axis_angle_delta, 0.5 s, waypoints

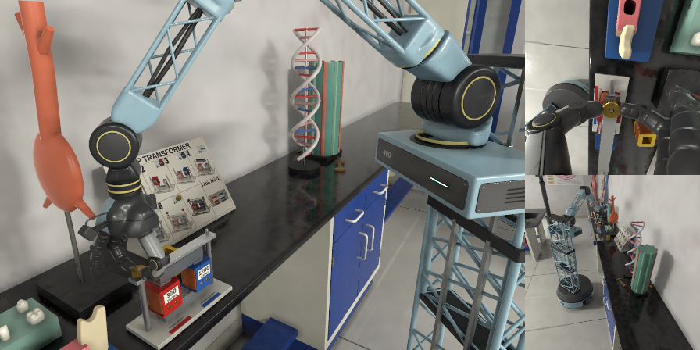R 774 70 160, 0 0 -100, 74 -67 0, 24, tips 0 -26 158, 30 96 176, 0 21 160, -30 97 176. Base. Camera 631 738 594, -17 -93 -34, -98 18 -2

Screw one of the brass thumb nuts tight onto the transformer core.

position: -0.2 -0.2 0.0; rotation: 0.00 0.00 -1.00 54.4; gripper: 0.9; thumb: 0.0 0.7 -0.3; index: 0.0 0.0 0.0; middle: 0.0 -1.2 -0.5; ring: 0.0 0.0 0.0
base: 0.0 0.0 0.0
